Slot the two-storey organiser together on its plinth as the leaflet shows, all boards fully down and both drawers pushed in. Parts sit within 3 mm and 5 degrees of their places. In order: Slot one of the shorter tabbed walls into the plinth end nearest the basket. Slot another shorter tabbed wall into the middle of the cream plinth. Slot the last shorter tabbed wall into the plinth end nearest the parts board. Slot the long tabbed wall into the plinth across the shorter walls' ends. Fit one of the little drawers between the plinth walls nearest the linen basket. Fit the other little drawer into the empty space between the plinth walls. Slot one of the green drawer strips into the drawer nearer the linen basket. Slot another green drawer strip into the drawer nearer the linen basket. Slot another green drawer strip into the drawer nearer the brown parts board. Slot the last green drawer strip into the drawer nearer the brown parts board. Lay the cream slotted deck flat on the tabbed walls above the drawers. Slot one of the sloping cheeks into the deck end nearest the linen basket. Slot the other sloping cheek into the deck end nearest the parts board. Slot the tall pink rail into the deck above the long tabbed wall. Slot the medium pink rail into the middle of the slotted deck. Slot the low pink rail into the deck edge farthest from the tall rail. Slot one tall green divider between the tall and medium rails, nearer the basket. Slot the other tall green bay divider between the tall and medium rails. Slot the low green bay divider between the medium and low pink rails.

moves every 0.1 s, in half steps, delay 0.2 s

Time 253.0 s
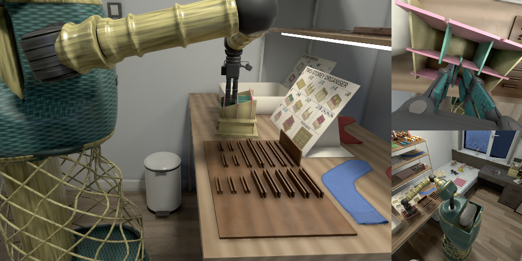C522 R541577553499600500488500401022e536494435

R421442508499500502540
R410462509500500500540
R409476511500500500537e493480518
R423486509
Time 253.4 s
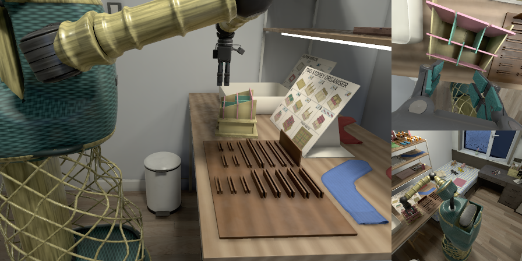C522 R529561554499600500488500401074e533483435

R445492507
R469494503
R489498501
hold
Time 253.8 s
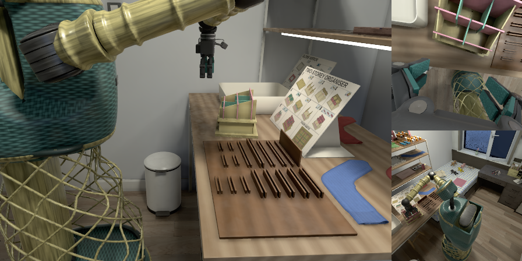C522 R512557556500600500487500401111e531479438

hold
hold
hold
hold
